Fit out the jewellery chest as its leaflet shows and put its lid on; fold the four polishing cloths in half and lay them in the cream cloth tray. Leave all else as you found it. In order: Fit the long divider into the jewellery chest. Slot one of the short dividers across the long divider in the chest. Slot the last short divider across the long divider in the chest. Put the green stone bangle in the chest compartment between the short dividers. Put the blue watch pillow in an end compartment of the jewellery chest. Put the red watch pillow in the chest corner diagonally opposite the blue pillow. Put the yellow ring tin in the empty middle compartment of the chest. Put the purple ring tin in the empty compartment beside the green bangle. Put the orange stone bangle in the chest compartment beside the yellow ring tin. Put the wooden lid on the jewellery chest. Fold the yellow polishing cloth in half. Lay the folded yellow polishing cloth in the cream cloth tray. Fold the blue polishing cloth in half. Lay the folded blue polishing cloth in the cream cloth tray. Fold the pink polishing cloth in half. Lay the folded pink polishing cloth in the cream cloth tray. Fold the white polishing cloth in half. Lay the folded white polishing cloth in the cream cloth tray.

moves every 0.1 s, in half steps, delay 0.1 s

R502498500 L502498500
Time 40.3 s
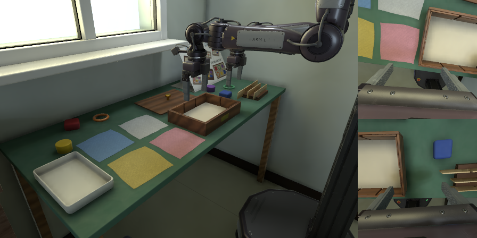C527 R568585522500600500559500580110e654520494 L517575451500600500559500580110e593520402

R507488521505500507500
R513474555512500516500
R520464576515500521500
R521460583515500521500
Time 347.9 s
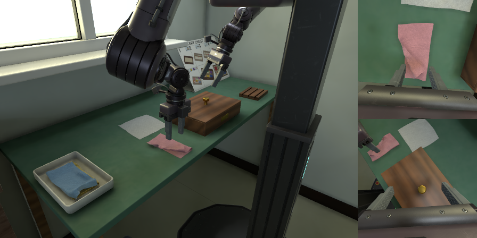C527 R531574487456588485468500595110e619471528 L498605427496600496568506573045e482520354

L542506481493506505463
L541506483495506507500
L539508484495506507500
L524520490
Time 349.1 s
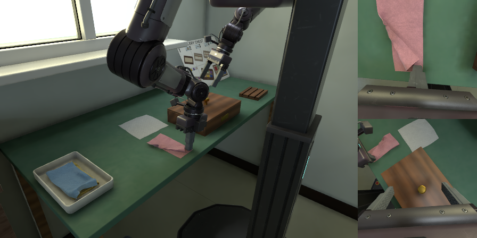C527 R531574487456588485468500595110e619472528 L509616423490599490571514569000e481521360

hold
L500504498
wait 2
L497504493502500498512
L493504491505500497519
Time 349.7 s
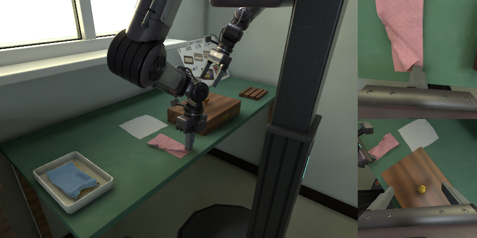C527 R531574487456588485468500595110e619472528 L510616423490599490571514569000e481521360

L490504488503500496500
L488504486503500496526
L490504488
L495506493503500496515
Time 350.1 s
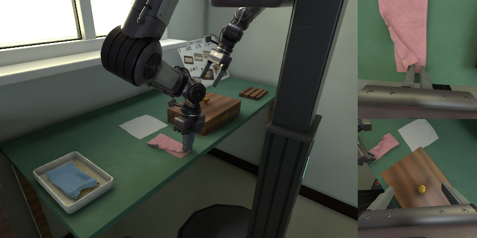C527 R531574487456588485468500595110e619472528 L508616421493599493571510569018e479519357

L497506493
L499506496502500498508
L497506493
L497506493502500500508
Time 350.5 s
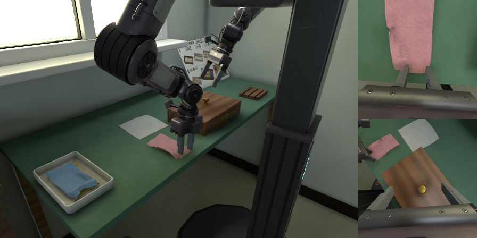C527 R531574487456588485468500595110e619472528 L506616420495600494572508569039e477518355

L495506491502500500500
L499506494502500498507
L495506491
L497506493500500498508
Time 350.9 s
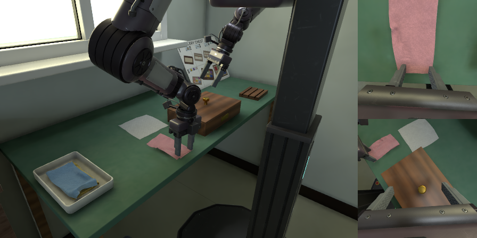C527 R531574487456588485468500595110e619472528 L505616418495600496572506569053e476516354

L495506491
L497506493500500500505
L495506491
L497506493
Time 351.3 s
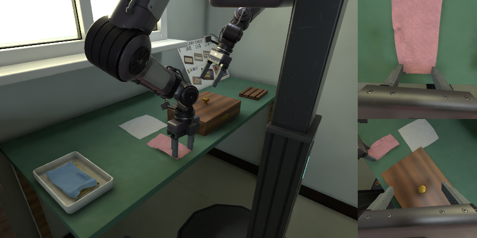C527 R531574487456588485468500595110e619472528 L504616417497600497572505569066e475515352

hold
hold
hold
L497496493
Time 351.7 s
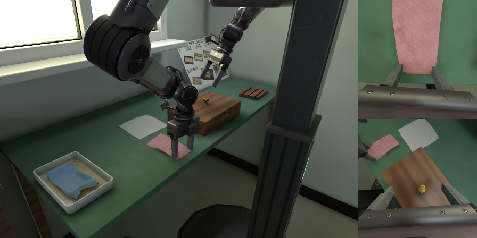C527 R531574487456588485468500595110e619472528 L504616417497600497572504569066e475515352

L497486493500500502500
L501474496
L500464500502496498497e497492491
L493468503502484498500
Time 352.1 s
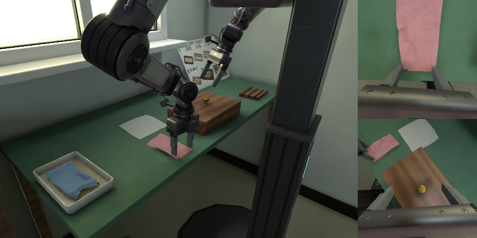C527 R531574487456588485468500595110e619472528 L504612417497600497572504570066e474515350

L487474508500472500493
L486478510500466498500
L484478512502464498496
L484482510502464500500
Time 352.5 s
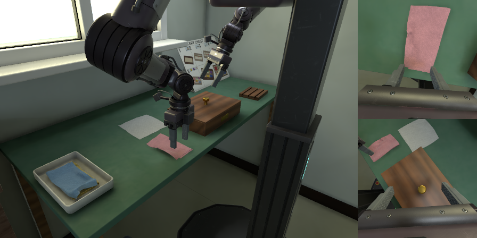C527 R531574487456588485468500595110e619471528 L501606419499600498555502583055e477515348

L484484512500464500500
L482490513500464500500e515512509
L481496515500464500496
L479498515500464500500
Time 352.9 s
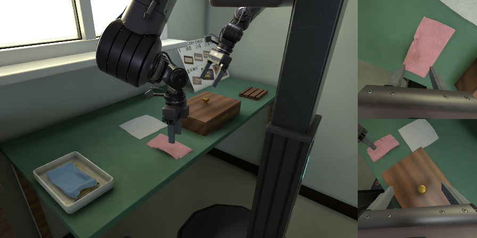C527 R531574487456588485468500595110e619471528 L497604422499600498530502595051e480517348

L481500515500464500500
L482502513500464500500
L481500515500464500496
L481500515500464500500
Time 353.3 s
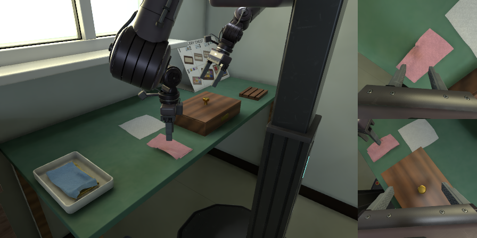C527 R531574487456588485468500595110e619471528 L492604426500600498503502600047e485520350

L481500517500464500500e536518514
L481500517500464500500e548522514
L482502513500464500496e548520514
L482502513500464502500e546516516
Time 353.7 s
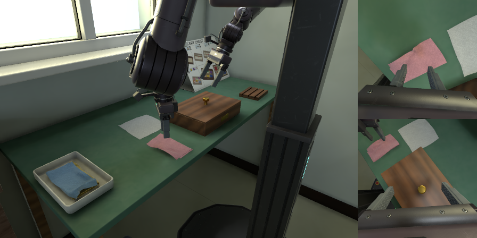C527 R531574487456588485468500595110e619472528 L488604430501600498475503597043e492524353

L481500515500466502500e543514519
L479500517500466500500e541512521
L479500515500464500495e537510520
L481500515500464500500e533508520
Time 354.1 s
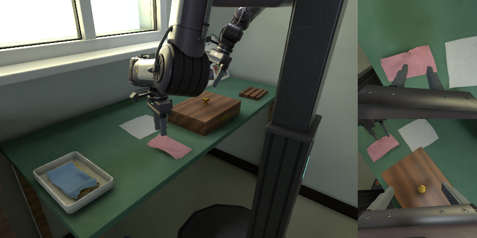C527 R531574487456588485468500595110e619471528 L484604433502600497450503587038e502527357

L479500515500464502500e527508519
L481500515500464502500e523506518
L482500513500466500500e519504517
L489500508500480500500e510502512
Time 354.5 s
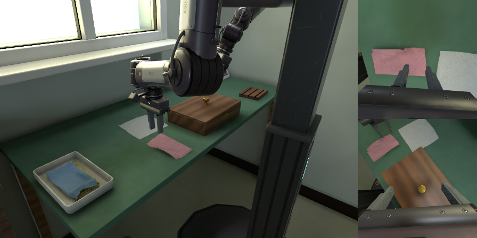C527 R531574487456588485468500595110e619472528 L480605437503600497428504569038e509529361

hold
hold
hold
hold
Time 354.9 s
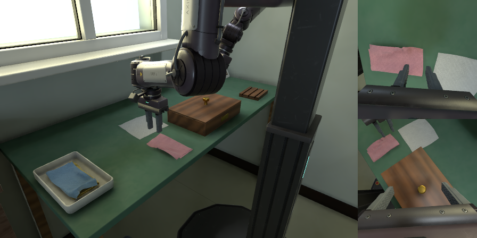C527 R531574487456588485468500595110e619472528 L478605438503600497424504565038e511529363

L498516500502500502500
L498534502504500503500e479498490
L496540497
L499536496
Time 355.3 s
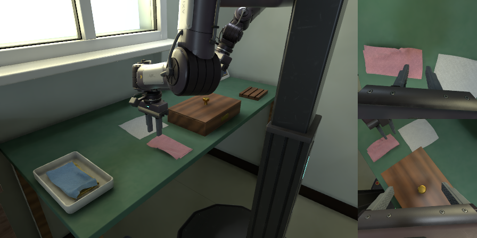C527 R531574487456588485468500595110e619472528 L478610438502600498424502565038e508529361

L500528498
L500520498
L500514498
L502510498
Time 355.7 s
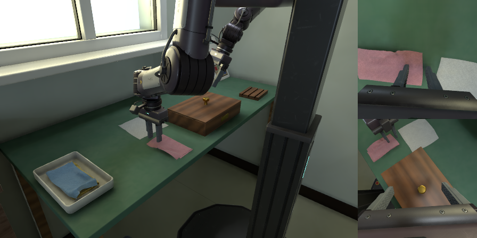C527 R531574487456588485468500595110e619471528 L478616438502600499424502565038e505528362

L502508498
L500506498
L502502500
L506502503
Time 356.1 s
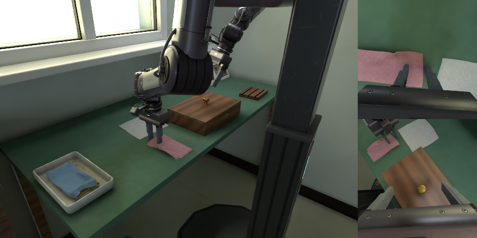C527 R531574487456588485468500595110e619471528 L478617438502600499424502565038e504528362

L507502507
L509502508
L511502508502500500497
L511502508
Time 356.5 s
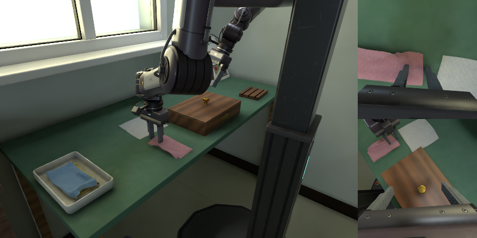C527 R531574487456588485468500595110e619472528 L479617440501600498424502565038e505529363

hold
hold
hold
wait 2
L502504498498500498500
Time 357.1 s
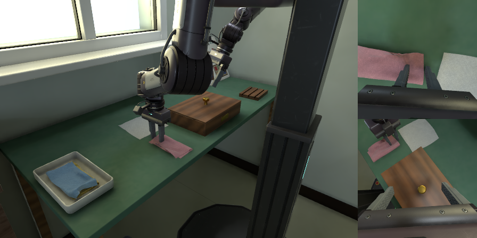C527 R531574487456588485468500595110e619472528 L480617441501600499425502566035e505529363

L503504496497500495497
L505504497
L505504495500500500492
L507504493
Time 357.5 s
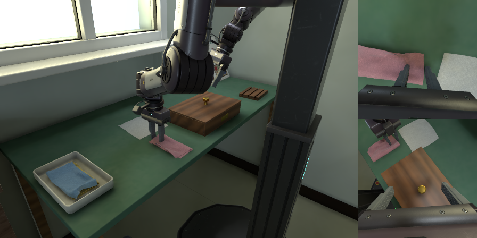C527 R531574487456588485468500595110e619472528 L480617441503600497424504565035e505529365

L507504493500500500489
L510504491
hold
L505504495500500500495
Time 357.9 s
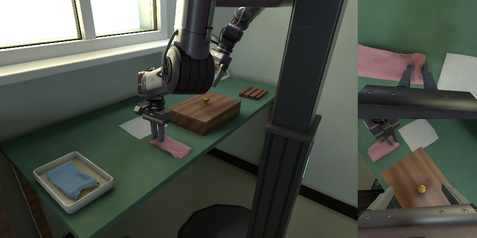C527 R531574487456588485468500595110e619472528 L481617440503600497424504565024e506529364

L505504495500500500490
L503504496
L503504496500500500493
L505504495500500500493
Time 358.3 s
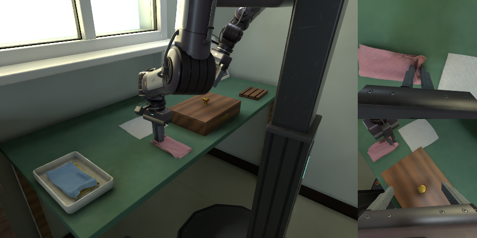C527 R531574487456588485468500595110e619472528 L482617439503600497424504565010e506529363

L507504493
hold
L507504493
hold
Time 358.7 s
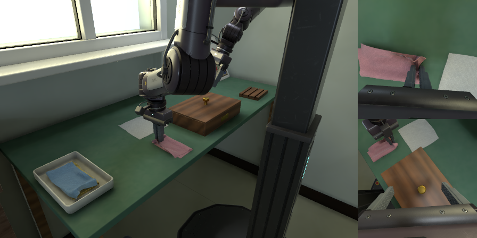C527 R531574487456588485468500595110e619472528 L482617439503600497424504565009e506529363

L507504493
hold
L505504493
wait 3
Le526502502
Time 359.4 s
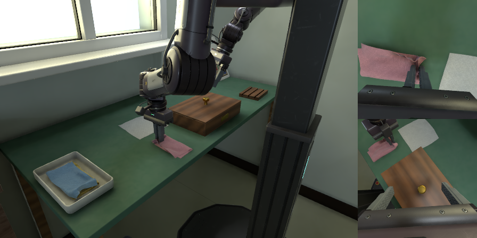C527 R531574487456588485468500595110e619472528 L482617439502600497424504565009e506529362

Le542502505
Le541502507
Le537502508
Le537502512
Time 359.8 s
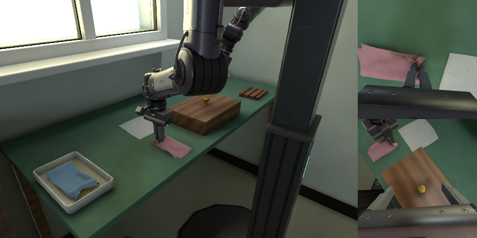C527 R531574487456588485468500595110e619471528 L483617439503600497424504565009e513529363

Le534500514
Le532500515
L505502495e526500514
L503496494500500500500
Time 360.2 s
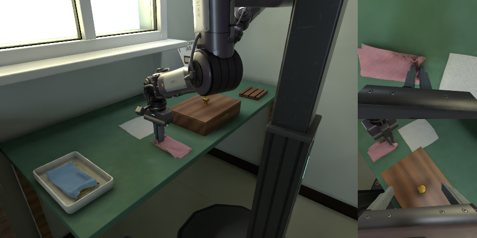C527 R531574487456588485468500595110e619472528 L483617439503600497424504565009e520529365

L503484494
L508464489502500500500
L515448484502500502500
L515444482
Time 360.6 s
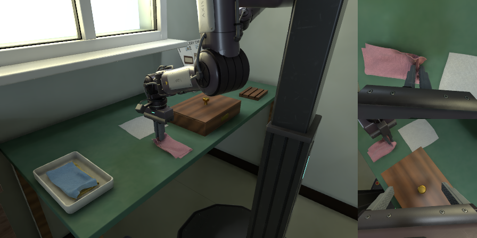C527 R531574487456588485468500595110e619472528 L483613438503600498424503565008e523529364

L513444482
L513444480502500500500
L510446477
L510448475
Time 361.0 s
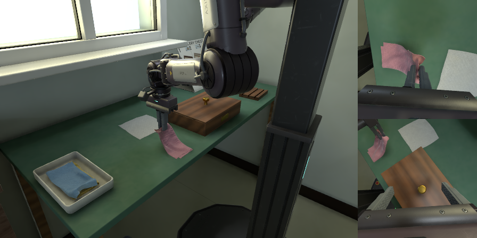C527 R531574487456588485468500595110e619472528 L486602435501600498424502565008e525526355

L508448475
L507448473500500502500
L505448470
L503450470
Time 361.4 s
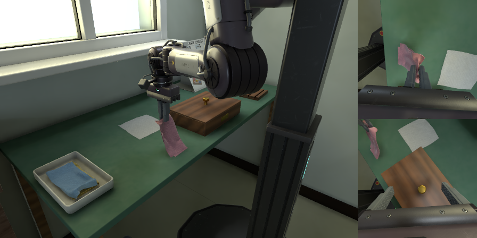C527 R531574487456588485468500595110e619472528 L488589429500600499424501565008e525524348

L499456467502498500500
L491462466
L482470465
L472480461
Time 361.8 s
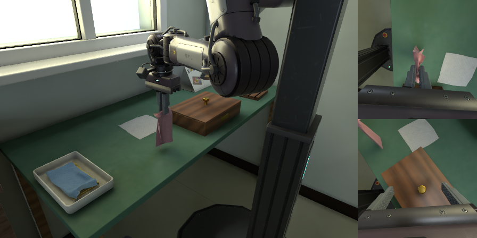C527 R531574487456588485468500595110e619472528 L488579422500600500424500565008e527520341

L464486458
L460490459
L458492459
L459492457e536500530
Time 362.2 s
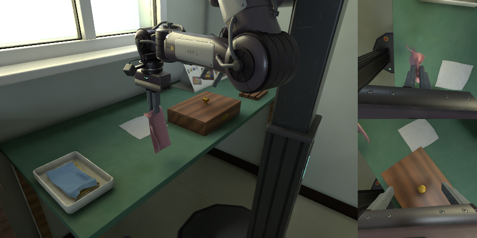C527 R531574487456588485468500595110e619472528 L480575414500600500424500565008e535519343

L457492456e531502534
L457492456e522504536
L459492457e514508537
L459492457e508510538
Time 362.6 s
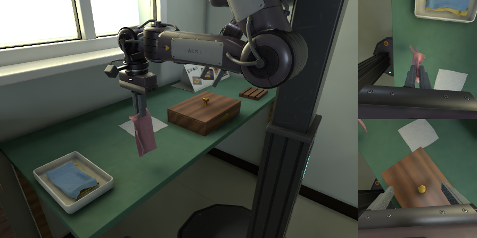C527 R531574487456588485468500595110e619472528 L471574405500600500424500565008e543519351

L456492458e500512536
L456492458e494512536
L457492456e487512530
L459494455e484514526
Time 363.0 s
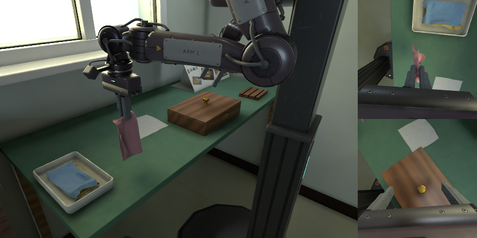C527 R531574487456588485468500595110e619472528 L461572396500600500424500565008e544522360

L461498453
L461500453
L463500455
L466500458
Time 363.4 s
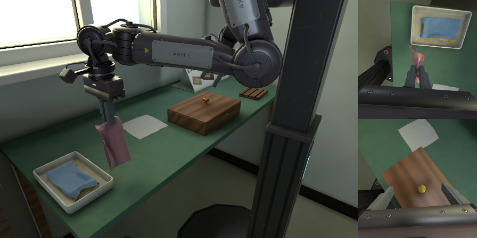C527 R531574487456588485468500595110e619472528 L454571388500600500424500565008e540525366

L468502458
L470502461
L473504465
L477504470
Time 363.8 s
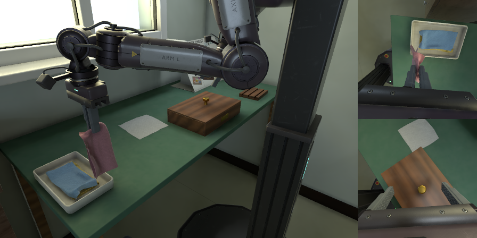C527 R531574487456588485468500595110e619472528 L445572378500600500424500565008e534527371

L480506472
L484508477
L487508482
L488508484
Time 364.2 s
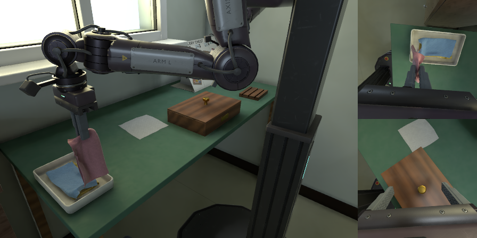C527 R531574487456588485468500595110e619472528 L440573372500600500424500565008e530528373

L492510489
L497512493
L499510496
hold
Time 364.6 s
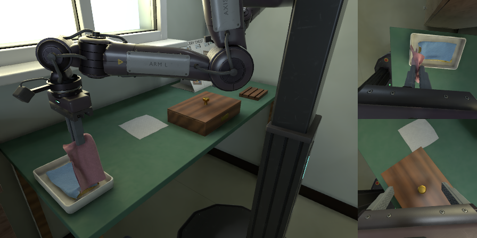C527 R531574487456588485468500595110e619472528 L438576370500600500424500565008e528528374

hold
hold
hold
hold
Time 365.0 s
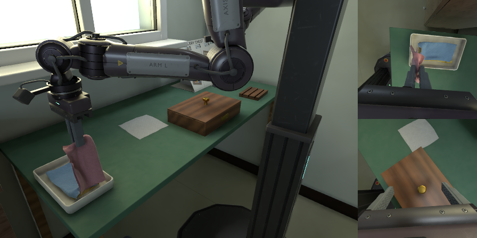C527 R531574487456588485468500595110e619472528 L438576370500600500424500565008e528528374

hold
hold
hold
hold
hold
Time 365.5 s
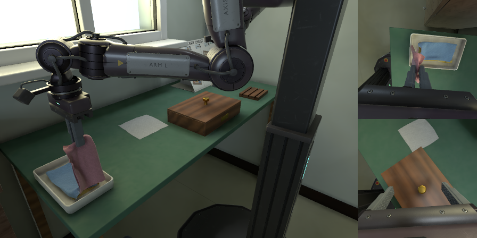C527 R531574487456588485468500595110e619472528 L438576370500600500424500565008e528528374

hold
hold
L500506500
L498514502
L493520505
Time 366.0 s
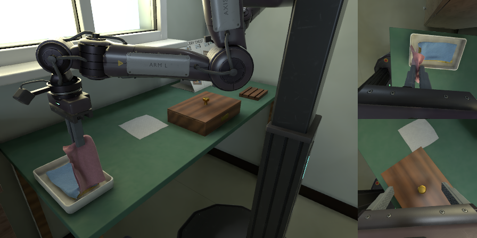C527 R531574487456588485468500595110e619472528 L438577370500600500424500565008e528528374

L491520507
L486520510502500502500
L479520515
L477520518502500502500
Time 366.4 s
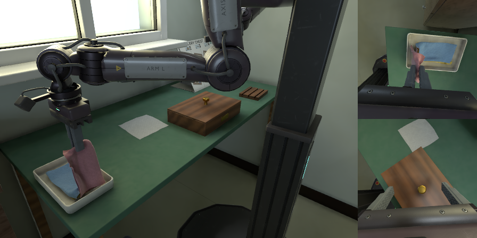C527 R531574487456588485468500595110e619472528 L436581372499600500424499565008e526529374

L474518520
L476518520502500502500
L476518520
L477518518504500503500
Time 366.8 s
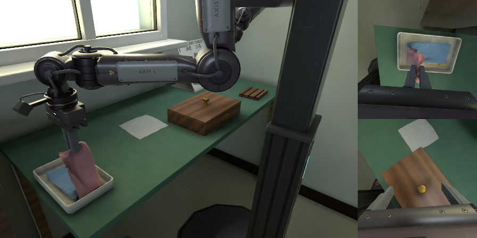C527 R531574487456588485468500595110e619472528 L430586377498600501424498565008e522530376

L477518516
L479522517502500502500
L479522517501500504500
L479524517
